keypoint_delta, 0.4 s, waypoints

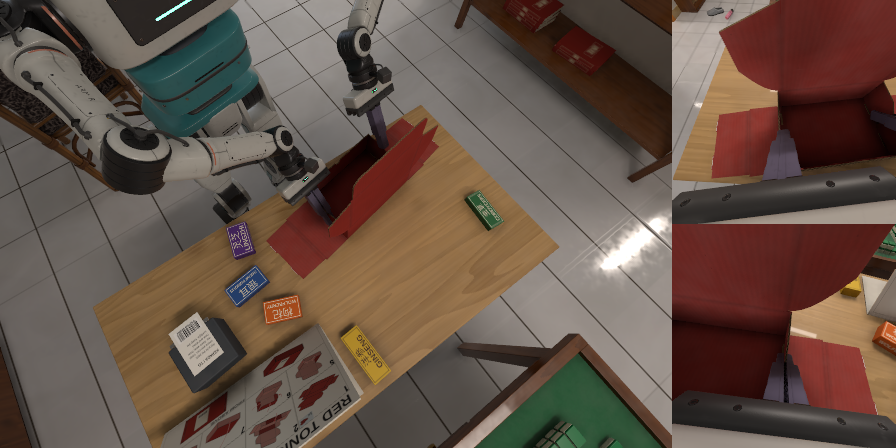R -23 806 295, 46 76 -46, -71 0 -71, 3. L 123 741 496, 34 83 -44, -70 -9 -70, 0. Base. Camera 1600, -1 94 33, 100 1 0

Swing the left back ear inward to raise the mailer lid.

R501501499496500496503500503 L542473521482505500482508500 B500500500
